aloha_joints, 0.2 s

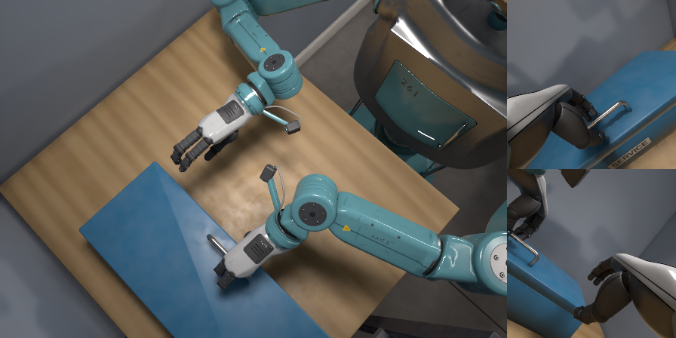R joints 53 49 -43 135 -4 -85 64, 570 -240 1007, 66 -10 -74, 73 -13 67, 57, tips 14 11 124, 22 83 126, 4 83 125. L joints 101 4 -84 75 44 -74 75, 654 -57 981, 19 -11 -97, -98 2 -20, 30, tips 15 -24 124, 21 -70 125, 4 -70 125. Torso joints 224. Base. Camera 682 9 1773, -22 -20 -96, -69 72 1
[1.767, 0.073, -1.466, 1.306, 0.768, -1.290, 1.313, 0.32, 0.015, -0.024, 0.124, 0.021, -0.070, 0.125, 0.004, -0.070, 0.125, 0.923, 0.849, -0.758, 2.364, -0.064, -1.483, 1.119, 0.60, 0.014, 0.011, 0.124, 0.022, 0.083, 0.126, 0.004, 0.083, 0.125, 0.224, 0.000, 0.000, 0.000]

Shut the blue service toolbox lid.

[1.785, 0.073, -1.449, 1.310, 0.783, -1.308, 1.301, 0.33, 0.015, -0.024, 0.124, 0.021, -0.070, 0.125, 0.004, -0.070, 0.125, 0.923, 0.849, -0.758, 2.364, -0.064, -1.484, 1.119, 0.60, 0.015, 0.011, 0.124, 0.021, 0.084, 0.126, 0.004, 0.083, 0.125, 0.224, 0.000, 0.000, 0.000]
